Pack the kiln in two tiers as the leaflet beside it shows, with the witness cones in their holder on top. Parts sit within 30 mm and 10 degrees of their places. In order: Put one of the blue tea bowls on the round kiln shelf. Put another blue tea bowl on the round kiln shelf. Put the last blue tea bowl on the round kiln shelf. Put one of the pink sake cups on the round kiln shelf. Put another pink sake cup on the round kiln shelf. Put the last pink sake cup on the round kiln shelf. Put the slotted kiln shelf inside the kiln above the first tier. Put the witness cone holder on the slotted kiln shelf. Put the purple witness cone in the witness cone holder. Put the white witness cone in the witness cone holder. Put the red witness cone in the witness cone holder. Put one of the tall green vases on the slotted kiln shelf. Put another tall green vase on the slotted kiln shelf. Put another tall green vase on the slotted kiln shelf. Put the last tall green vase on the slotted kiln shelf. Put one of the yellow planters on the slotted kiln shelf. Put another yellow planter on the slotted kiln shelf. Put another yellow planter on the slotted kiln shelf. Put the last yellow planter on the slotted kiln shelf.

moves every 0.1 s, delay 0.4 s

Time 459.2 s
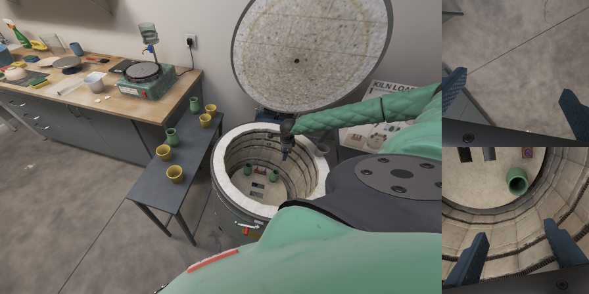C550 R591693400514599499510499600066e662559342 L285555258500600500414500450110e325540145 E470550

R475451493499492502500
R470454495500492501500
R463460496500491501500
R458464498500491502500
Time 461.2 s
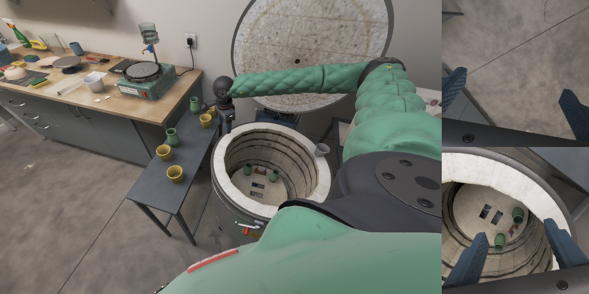C550 R501645401504600502451500587066e621567378 L285555258500600500414500450110e326540144 E470550

R447501507499493501500
R447500506499493501500e444506517
R447500506500494502500e444503515
R447500507500494502500e443507512
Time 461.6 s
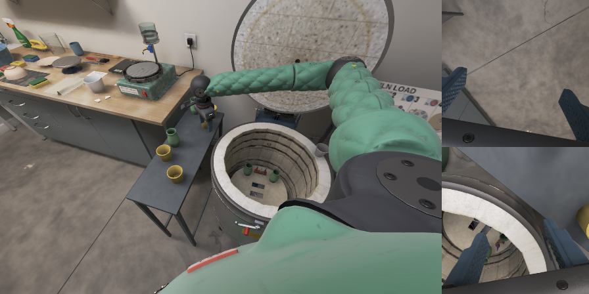C550 R477646404502600502441500581066e601571388 L285555258500600500414500450110e326540144 E470550

R450500507500494501500e445509509
R453500506500495501500e448506507
R460499505500496501500
R470499503
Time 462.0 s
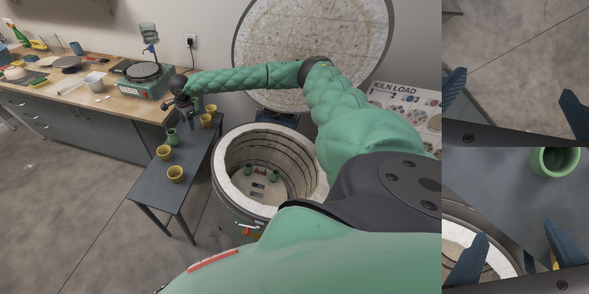C550 R455646407501600500434500575066e580573394 L286555257500600500414500450110e326541144 E470550

R484499501500499501500
R496499500
hold
hold
